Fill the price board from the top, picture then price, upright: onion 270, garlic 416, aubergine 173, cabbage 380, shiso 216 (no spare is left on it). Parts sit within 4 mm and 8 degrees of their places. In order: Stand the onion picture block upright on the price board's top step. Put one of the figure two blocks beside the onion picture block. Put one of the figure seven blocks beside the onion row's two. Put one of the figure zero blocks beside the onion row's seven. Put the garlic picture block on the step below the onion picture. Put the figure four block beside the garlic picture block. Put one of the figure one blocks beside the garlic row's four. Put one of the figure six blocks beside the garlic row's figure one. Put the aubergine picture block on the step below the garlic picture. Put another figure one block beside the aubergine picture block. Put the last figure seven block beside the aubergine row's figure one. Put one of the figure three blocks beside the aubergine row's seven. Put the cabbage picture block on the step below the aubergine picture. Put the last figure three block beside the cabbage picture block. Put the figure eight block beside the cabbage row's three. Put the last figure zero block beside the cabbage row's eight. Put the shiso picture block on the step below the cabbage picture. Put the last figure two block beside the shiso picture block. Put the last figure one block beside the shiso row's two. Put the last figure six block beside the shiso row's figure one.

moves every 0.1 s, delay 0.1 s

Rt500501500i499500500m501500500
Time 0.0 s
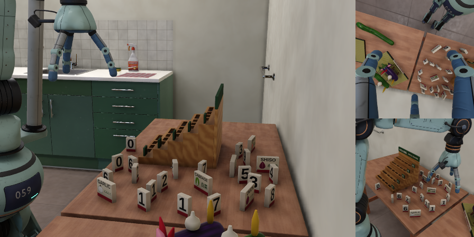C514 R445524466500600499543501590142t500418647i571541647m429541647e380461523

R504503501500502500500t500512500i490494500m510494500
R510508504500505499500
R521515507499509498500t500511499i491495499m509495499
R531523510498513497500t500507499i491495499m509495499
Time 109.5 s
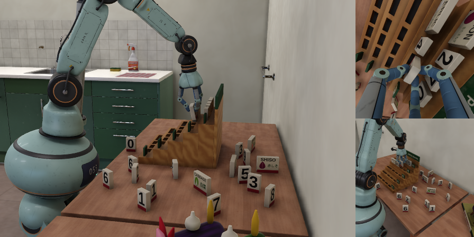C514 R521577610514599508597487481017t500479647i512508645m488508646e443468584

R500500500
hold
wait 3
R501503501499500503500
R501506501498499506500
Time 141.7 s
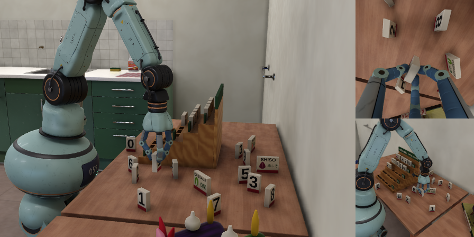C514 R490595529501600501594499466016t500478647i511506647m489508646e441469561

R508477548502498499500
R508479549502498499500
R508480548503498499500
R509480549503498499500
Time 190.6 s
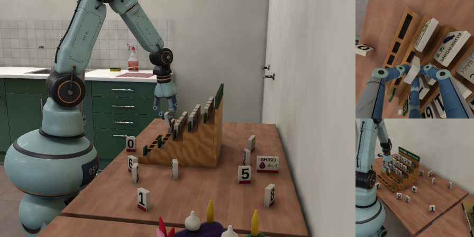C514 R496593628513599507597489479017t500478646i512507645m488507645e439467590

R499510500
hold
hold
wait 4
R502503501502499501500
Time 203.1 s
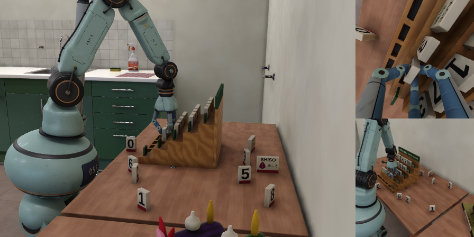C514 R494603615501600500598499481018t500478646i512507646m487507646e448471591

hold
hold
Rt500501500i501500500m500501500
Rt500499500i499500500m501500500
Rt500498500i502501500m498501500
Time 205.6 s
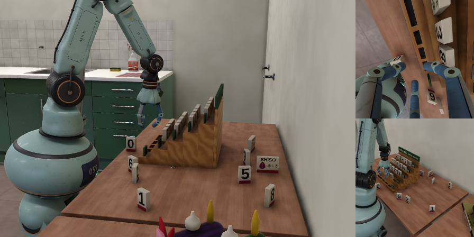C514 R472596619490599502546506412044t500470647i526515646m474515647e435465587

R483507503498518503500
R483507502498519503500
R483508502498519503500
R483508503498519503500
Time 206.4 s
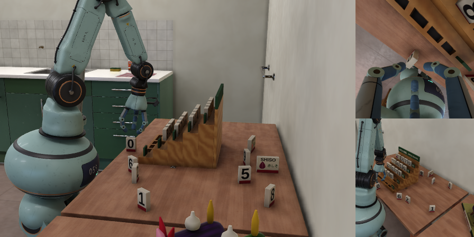C514 R457603621482598503491501400044t500470647i526515646m474515647e437466590

R493504501499507501500
R497502501499504501500
hold
R500500500
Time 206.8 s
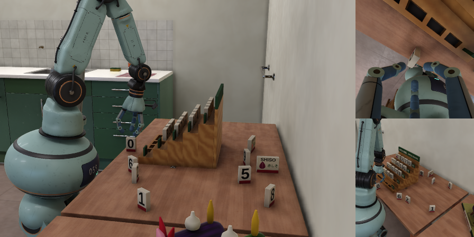C514 R456604621481598503486500401044t500470647i526515646m474515647e437466591

hold
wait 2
R500507500501500499500
R501515501501501499500
R501520501
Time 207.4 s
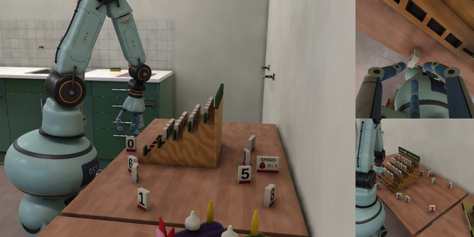C514 R455607622482598504486501401044t500470647i526515646m474515647e440467593

R500521501
R500518500
R500513500
R500507500
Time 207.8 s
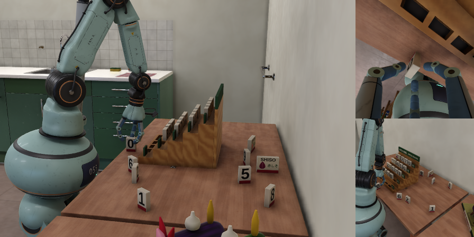C514 R456614622482598504485501401044t500470647i526515646m474515647e447472597

hold
hold
Rt500509500i492495501m508495500
Ri493496502m508496501
Ri492496501m508495501
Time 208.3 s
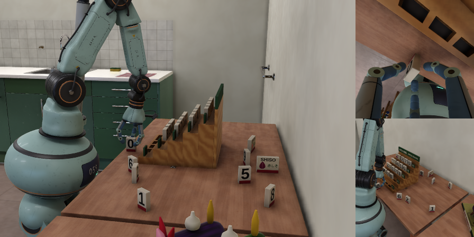C514 R456615622482598504485501401037t500474647i523513647m477513647e447472598

Ri492495500m508495500
Ri494496499
Rt500501500
Rt500502499i496498498m506497498
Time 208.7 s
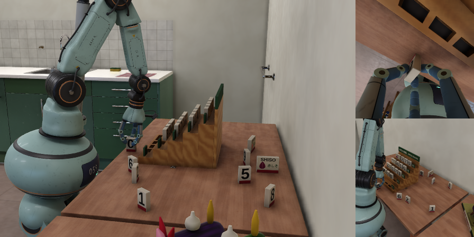C514 R456615622482598504486501401022t500478647i515509648m484509648e447472598

Rt500503499i495497498m507496497
Rt500504498i494497497m508496496
Rt500505498i494497497m508495495
Rt500506498
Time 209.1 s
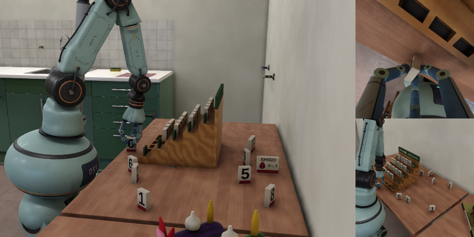C514 R456615622482598504485501401018t500478647i512507646m488508647e447472598

Rm505494496
R500499500
R500492500
R500484500
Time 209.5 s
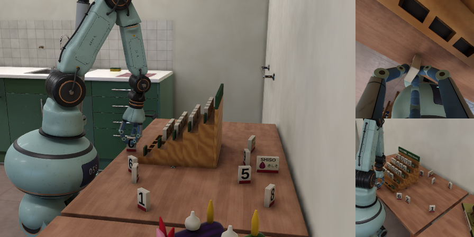C514 R456615622482598504485501401017t500478647i511507645m488508646e446471597

R502479498500497500500
R505478496501493499500
R510480494501488498500
R512484492501484497500
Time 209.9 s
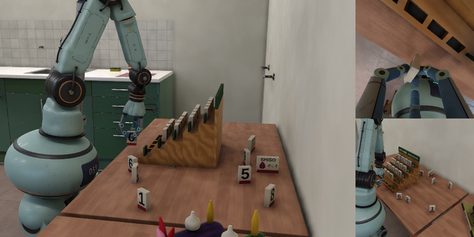C514 R458605620483599503495502400017t500478647i511507645m488508646e438466591

R513486491501483496500
R513487491501483496500
R513488491501482497500
R513489490500482497500
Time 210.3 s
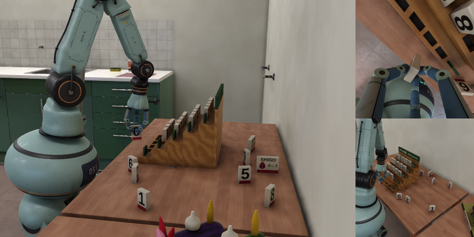C514 R463600616488599501519503402017t500478647i511507645m488508646e433464586

R513490491500482497500
R513490491500482497500
R513490490500482497500
R513490490499482497500
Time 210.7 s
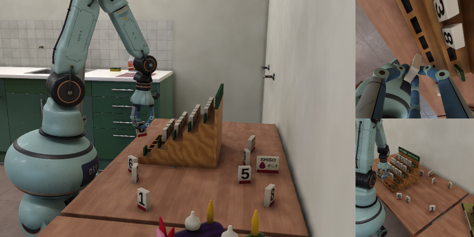C514 R469595612492600499544502410017t500478647i511507645m488508646e430463584

R514491491499482497500
R513491491499483497500
R513492491499482497500
R514492491499482497500
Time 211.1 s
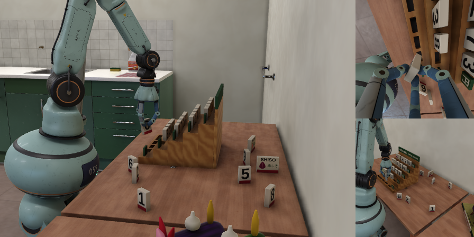C514 R475591607498600496569498428017t500478647i511507645m488508646e428462582

R514492491498483497500
R513493492498482497500
R514495492498482497500
R514496493498482498500
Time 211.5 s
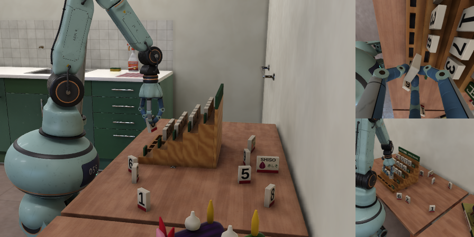C514 R481588604503600494584494446017t500478647i511507645m488508646e426462581

R516499494498482498500
R516504496497483498500
R515510498497486498500
R513514500498489498500
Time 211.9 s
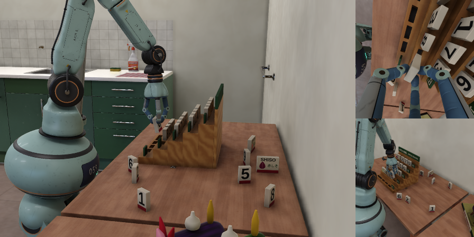C514 R487588601507599491595490470017t500478647i511507645m488508646e430463582

R508516500499493499500
R503515500500497499500
R500509500
hold
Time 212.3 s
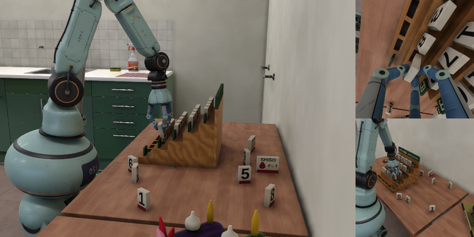C514 R491595601510599491597489479017t500478647i511507645m488508646e436465584

hold
hold
hold
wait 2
R502502500501501504500
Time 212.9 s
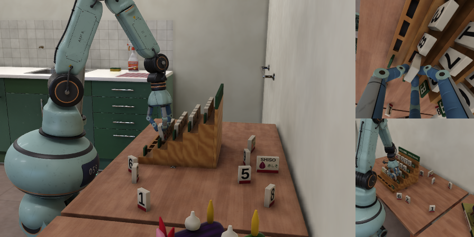C514 R490595601510599491597488478017t500478647i511507645m488508646e436465584

R504505499502501507500
R503507499502501506500
R501506500
R498505499
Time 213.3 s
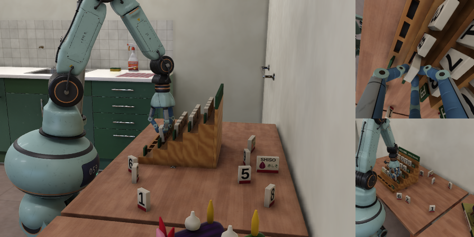C514 R491598601502600493597496477017t500478647i511507645m488508646e440467585

R496505498
R496505497
R498504498499500500500
R501505500497500502500
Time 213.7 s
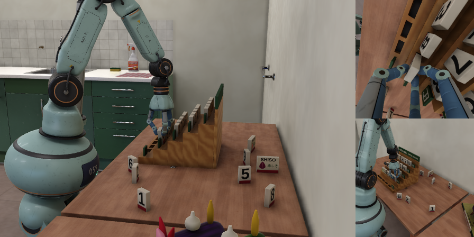C514 R490600600502600493597496477017t500478647i511507645m488508646e441467585

R504506503495501505500
R505507504494501507500
R505505503495500508500
R503503502497500506500
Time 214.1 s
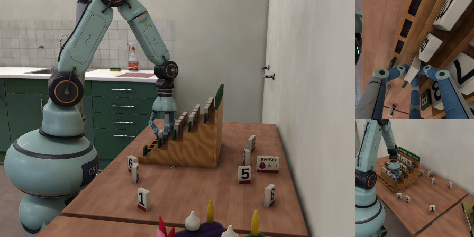C514 R491602601493599485597503476016t500478647i511507645m488508646e448471589

R502502501
hold
R500500500500500500500
hold
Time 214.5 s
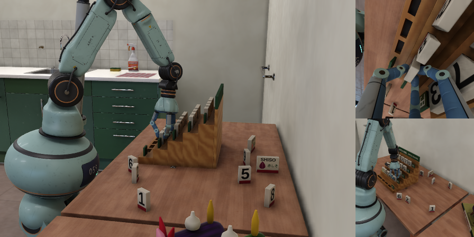C514 R492603602490598484597506476016t500478647i511507645m488508646e450472589

hold
Rt500501500i502500501m499500501
Rt500501500i501500500
Rt500499500m499500500
Rt500497499i502501499m498501499
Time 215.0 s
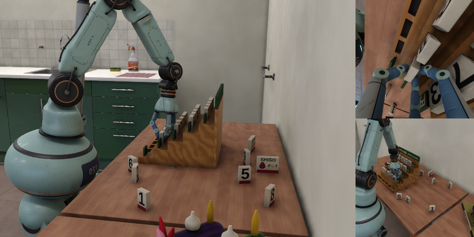C514 R492602602490598484597505476019t500477647i512508646m487509646e450472589

R499499500t500495499i504502500m496502499
R499497500t500489499i513507501m487507500
R500490500t500493500i513507501m488506501
R500483499t500497500i510505501
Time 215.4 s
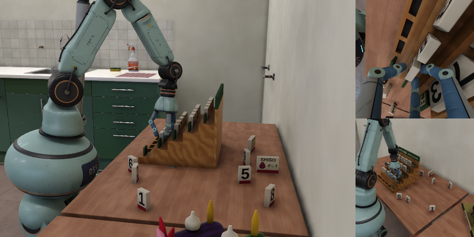C514 R492601602491598484597505476039t500468646i521513646m478513646e448471589

R497475494500503499500t500501500
R495469486501506498500
R499467475502510496500t500501500i501501500
R506469466502514495500
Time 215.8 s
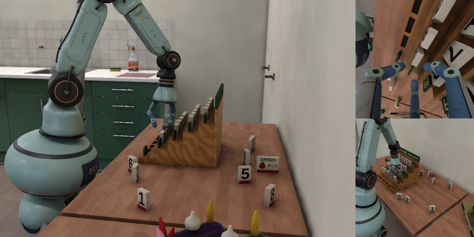C514 R491588596493599487595502467044t500469647i525515646m474515646e437465583

R518475463502516495500i501500500
R529480462502517495500
R536484462502516496500
R538487463502515496500
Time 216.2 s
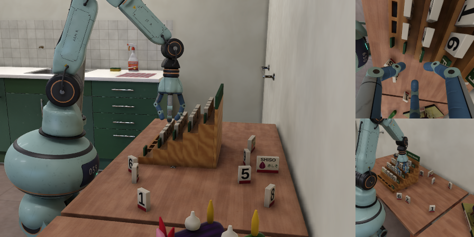C514 R501579579497600492584498446044t500469647i526515646m474515646e434464578

R539490464502516496500
R540492466502516496500
R543494467502516496500
R545497469502516495500
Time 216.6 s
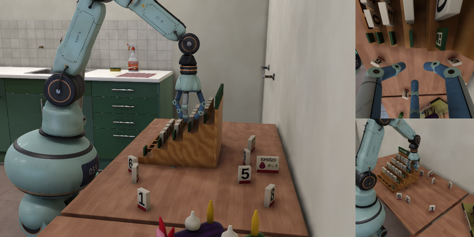C514 R519574564501600496568496427044t500469646i526515646m474515646e444468574

R546502472502516496500
R548505475502516496500
R548511481502515496500
R549516486502516496500
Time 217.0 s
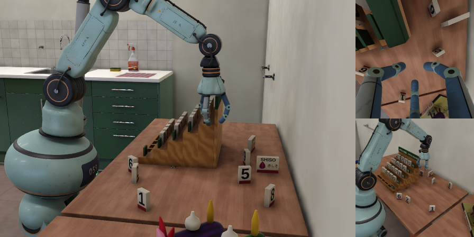C514 R539576553506600499549497413044t500469646i526515646m474515646e458477568

R549521493501517496500
R549524500501517496500
R546526508501517496500
R545529514501517495500
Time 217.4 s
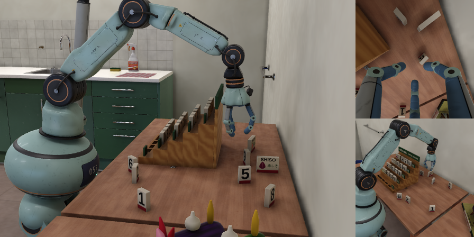C514 R560586552510599499525497403044t500469646i526515646m474515646e474492566

R544529518501517495500
R542528520502517495500
R539528520502516495500
R533525518502513496500
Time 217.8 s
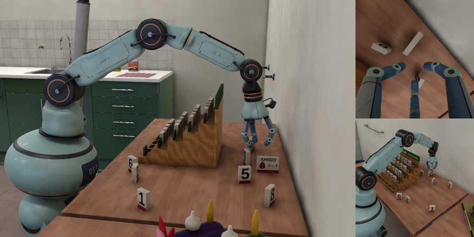C514 R578598559516599499500499400044t500469646i526515646m474515646e486510569

R525518514501510497500
R517512510501507497500
R508506506
hold
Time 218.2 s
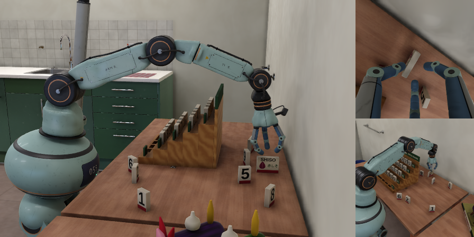C514 R586604563519598498489500401044t500469646i526515646m474515646e491519571

hold
hold
hold
R500507501
